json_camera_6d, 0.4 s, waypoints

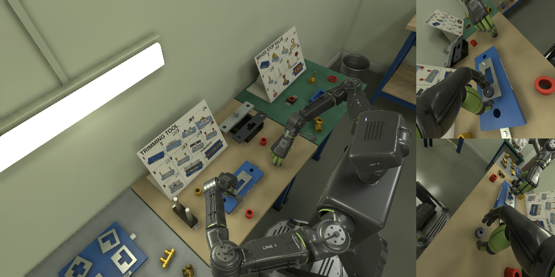R 361 109 1275, 8 60 79, -68 62 -40, 46, tips 15 16 124, 24 77 126, 6 78 125, -10 40 66, -21 39 60. L 100 239 1176, 5 61 79, -53 69 -49, 36, tips 15 -21 124, 23 -72 125, 6 -73 125, -10 -40 66, -21 -39 59. Base. Camera 1143, -6 -60 -79
{"right": {"position": [0.361, 0.109, 1.275], "rotation": [0.733, 0.505, -0.455, -0.676, 0.616, -0.405], "gripper": 0.046, "thumb": [0.015, 0.016, 0.124], "index": [0.024, 0.077, 0.126], "middle": [0.006, 0.078, 0.125], "ring": [-0.010, 0.040, 0.066], "little": [-0.021, 0.039, 0.060]}, "left": {"position": [0.100, 0.239, 1.176], "rotation": [0.844, 0.396, -0.361, -0.533, 0.690, -0.490], "gripper": 0.036, "thumb": [0.015, -0.021, 0.124], "index": [0.023, -0.072, 0.125], "middle": [0.006, -0.073, 0.125], "ring": [-0.010, -0.040, 0.066], "little": [-0.021, -0.039, 0.059]}, "base": [0.000, 0.000, 0.000]}

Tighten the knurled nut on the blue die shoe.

{"right": {"position": [0.361, 0.109, 1.276], "rotation": [0.733, 0.505, -0.455, -0.676, 0.616, -0.405], "gripper": 0.046, "thumb": [0.015, 0.016, 0.124], "index": [0.024, 0.077, 0.126], "middle": [0.006, 0.078, 0.125], "ring": [-0.010, 0.040, 0.066], "little": [-0.021, 0.038, 0.060]}, "left": {"position": [0.102, 0.239, 1.175], "rotation": [0.996, 0.021, -0.087, -0.069, 0.794, -0.604], "gripper": 0.036, "thumb": [0.015, -0.021, 0.124], "index": [0.023, -0.072, 0.125], "middle": [0.006, -0.073, 0.125], "ring": [-0.010, -0.040, 0.066], "little": [-0.021, -0.039, 0.060]}, "base": [0.000, 0.000, 0.000]}
